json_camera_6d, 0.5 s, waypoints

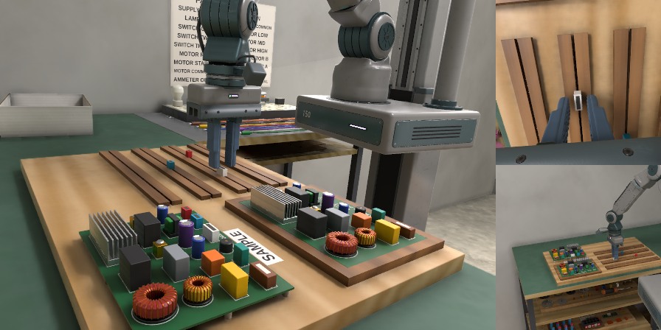R -42 -9 634, -6 96 27, -82 11 -56, 20. Camera 216, 6 -96 -26
{"arm": {"position": [-0.042, -0.009, 0.634], "rotation": [0.566, 0.260, -0.782, -0.822, 0.107, -0.559], "gripper": 0.020}}

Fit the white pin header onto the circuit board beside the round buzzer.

{"arm": {"position": [-0.042, 0.003, 0.637], "rotation": [0.566, 0.260, -0.783, -0.822, 0.106, -0.559], "gripper": 0.020}}
